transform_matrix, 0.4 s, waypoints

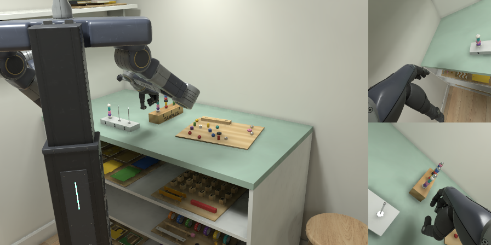R 507 -276 116, 3 -2 -100, 75 -66 3, 14, tips 17 26 106, 17 68 107, 6 43 74, -10 40 66, -22 40 59. L 495 182 218, 0 0 -100, -100 0 0, 96, tips 15 12 123, 21 -106 124, 4 -106 125, -13 -107 122, -28 -104 102. Base. Camera -1185 -183 683, 92 -15 -36, -17 -99 -2
right matrix: 0.657 0.753 0.029 0.507 0.754 -0.657 -0.018 -0.276 0.005 0.034 -0.999 0.116; gripper: 0.014; thumb: 0.017 0.026 0.106; index: 0.017 0.068 0.107; middle: 0.006 0.043 0.074; ring: -0.010 0.040 0.066; little: -0.022 0.040 0.059
left matrix: 0.000 -1.000 -0.003 0.495 -1.000 0.000 0.001 0.182 -0.001 0.003 -1.000 0.218; gripper: 0.096; thumb: 0.015 0.012 0.123; index: 0.021 -0.106 0.124; middle: 0.004 -0.106 0.125; ring: -0.013 -0.107 0.122; little: -0.028 -0.104 0.102
base: 0.000 0.000 0.000

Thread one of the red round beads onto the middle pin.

right matrix: 0.931 0.364 0.012 0.415 0.365 -0.931 -0.033 -0.406 -0.001 0.035 -0.999 0.073; little: -0.021 0.040 0.059
left matrix: -0.001 -1.000 -0.001 0.495 -1.000 0.001 0.001 0.182 -0.001 0.001 -1.000 0.218
